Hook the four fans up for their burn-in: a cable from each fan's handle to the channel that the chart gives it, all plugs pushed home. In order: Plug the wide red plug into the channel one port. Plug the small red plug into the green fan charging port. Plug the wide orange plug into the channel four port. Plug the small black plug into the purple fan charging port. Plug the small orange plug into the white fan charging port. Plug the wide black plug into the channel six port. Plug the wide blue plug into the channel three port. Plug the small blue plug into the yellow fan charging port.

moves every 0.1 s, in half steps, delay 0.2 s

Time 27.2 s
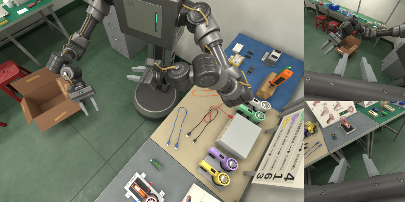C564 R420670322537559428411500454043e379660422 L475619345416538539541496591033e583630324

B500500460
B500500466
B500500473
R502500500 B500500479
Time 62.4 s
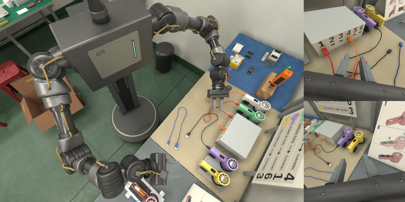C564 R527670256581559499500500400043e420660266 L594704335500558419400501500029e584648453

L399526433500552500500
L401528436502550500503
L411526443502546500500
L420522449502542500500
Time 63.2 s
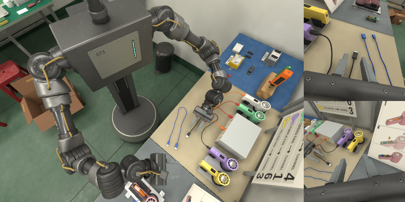C564 R527671255581559499500500400043e420660266 L559713311453559434419501559032e585664419

hold
hold
hold
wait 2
L500500502
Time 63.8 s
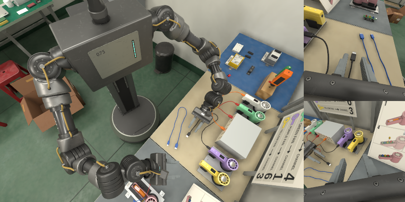C564 R527670256581559499500500400043e420660266 L558713310451559435420501560032e585664416

hold
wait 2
L495506495
L492514487
L484526480500502502500
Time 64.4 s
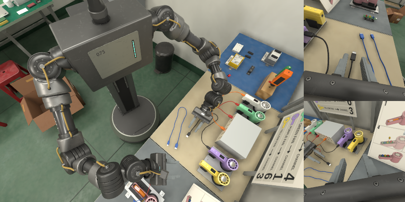C564 R527670256581559499500500400043e420660266 L558713310451559435420501560032e585664416

L482532477
L482532479
L489524486
L495516493
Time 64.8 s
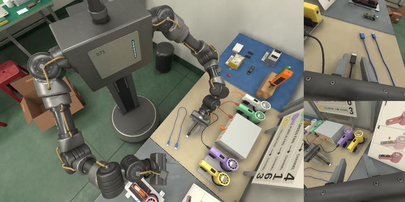C564 R527670256581559499500500400043e420660266 L555719306450558436421500561032e583667412

L497510496
L498506498
L500506500500500500468
hold
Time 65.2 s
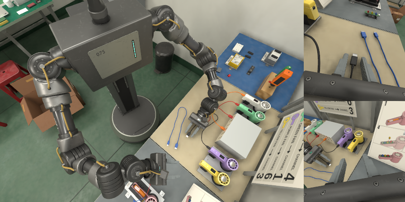C564 R527670256581559499500500400043e420660266 L553722305450558436421500561032e581669410

hold
hold
L502502500
L502492500e498502500
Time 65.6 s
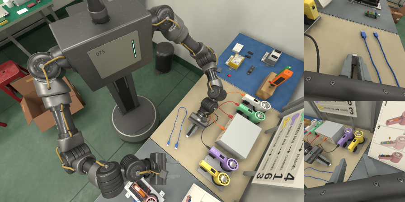C564 R527670256581559499500500400043e420660266 L553722305450558436421500561015e581669410

L504478497502496498500
L509462494500476500500
L519456494500456500500
L526458497500440500500
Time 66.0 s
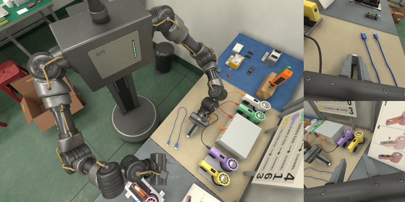C564 R528671256581559499500500400043e420660266 L554719305452559435419500559015e581669410

R500498502 L534462496500436500500
L542472497498434500500
L552478497498434500500
L563486501500434498500
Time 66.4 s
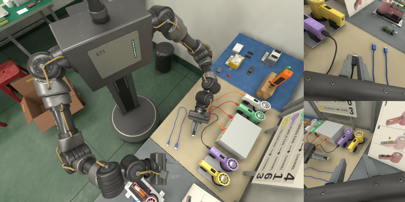C564 R527670256581559499500500400043e420660266 L560711304482559421402499522015e578671420

L570490504500434498500
L576496505500434498500
L574500503500434498500
L563504501500438500500
